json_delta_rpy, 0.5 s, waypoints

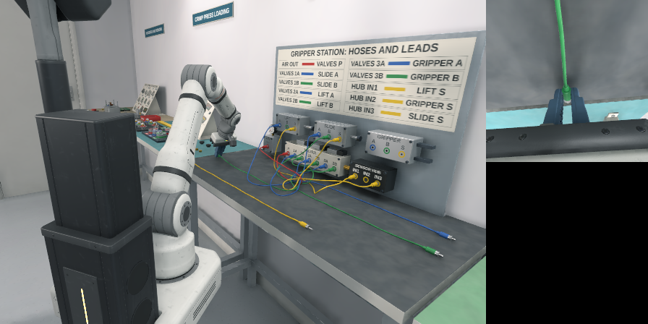R 709 146 26, 30 40 -87, -80 60 0, 11. Base. Camera -528 -422 408, 90 32 -30, 34 -94 2

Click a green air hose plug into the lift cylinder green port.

{"arm": {"position": {"x": -8.0, "y": -44.8, "z": 115.9}, "rotation": {"roll": -0.2, "pitch": -0.2, "yaw": -26.6}, "grip": 0.00}}
